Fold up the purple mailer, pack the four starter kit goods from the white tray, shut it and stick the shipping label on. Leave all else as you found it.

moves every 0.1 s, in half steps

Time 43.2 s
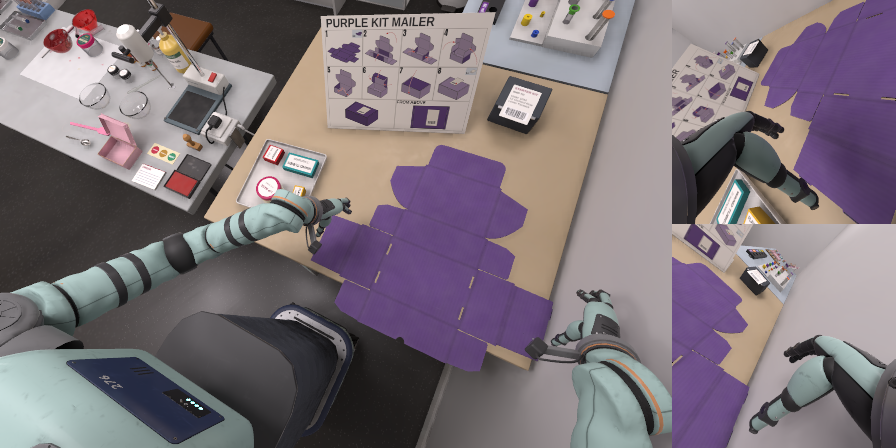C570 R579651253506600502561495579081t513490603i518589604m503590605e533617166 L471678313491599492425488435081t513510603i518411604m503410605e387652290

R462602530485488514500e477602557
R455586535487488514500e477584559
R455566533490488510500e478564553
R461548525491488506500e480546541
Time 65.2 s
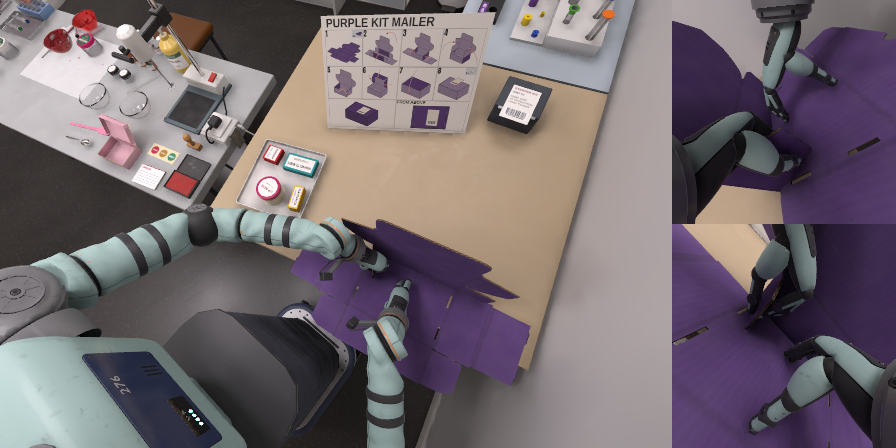C570 R508699265501600501547499588081t513489603i518589604m504589605e492664171 L496696286501600500403500524000t517469605i517459605m504460604e402645303

L499528504
L499516504
Lm500502498
hold
Rm500500501 L499514504t496488496m500502499
L499518504m500501500
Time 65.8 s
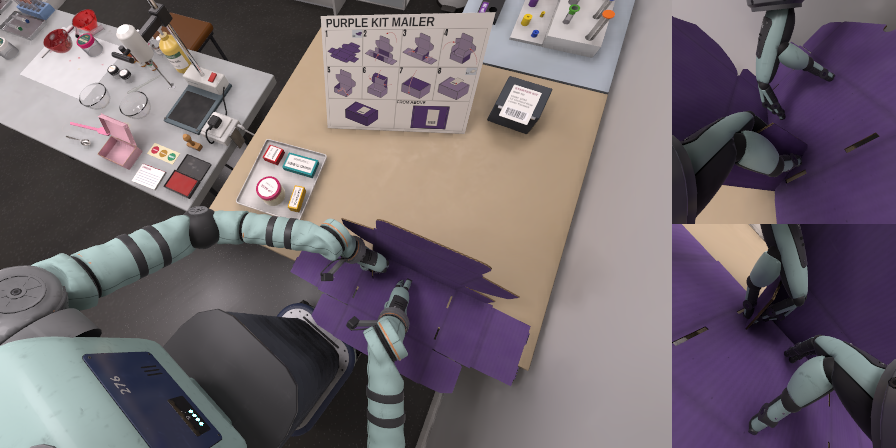C570 R508699265501600501547499588081t513489603i518589604m504589605e492664171 L496698286501600500403501524000t516470605i518460605m503460604e403645302

L499522504t496489496i499506498
L499524504
Rm500500502 L499524506t498490497
hold
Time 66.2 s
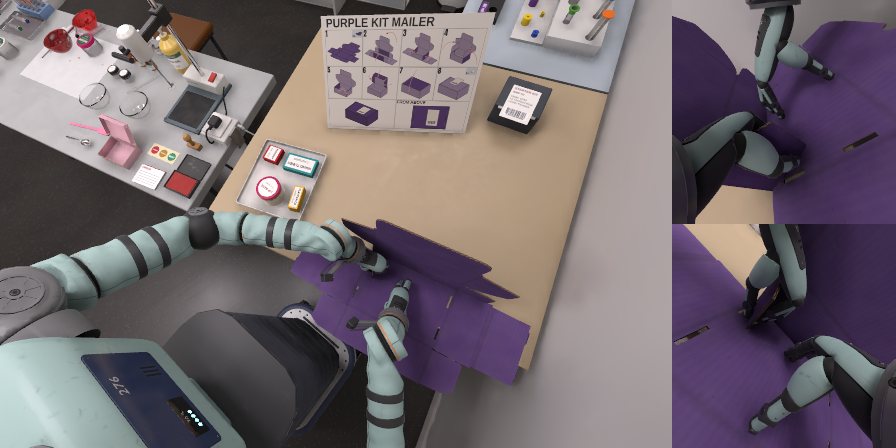C570 R508699265501600501547499588081t513489603i518589604m503590605e493664171 L496699286501600500403501524000t515470604i517459605m503460604e403646302

hold
R499482496495500503500 L501526506
R491452484500498500500 L501528506
R476452463515490495500m500499499 Li500506498
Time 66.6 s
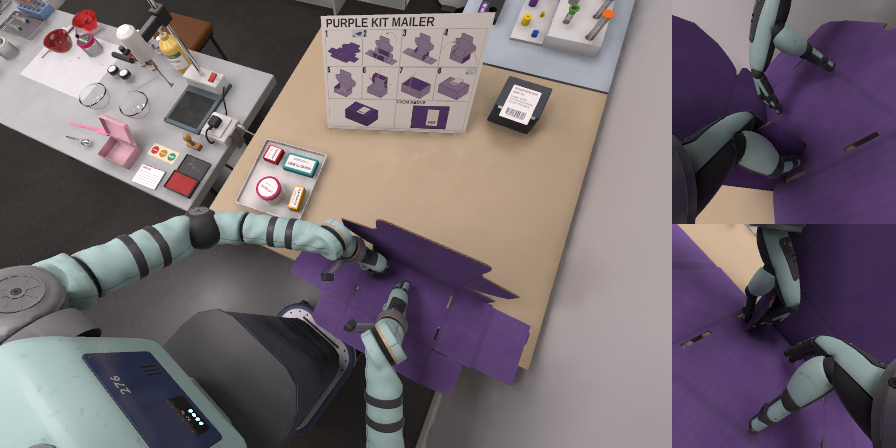C570 R507694263502600501547498588081t513489603i518589604m504590607e492664170 L496699286500600500403500524000t516470604i517459605m503460604e403645302

R458474440530480491500
R446492425539472487500
R439502420543468485500
R439508420545468488500
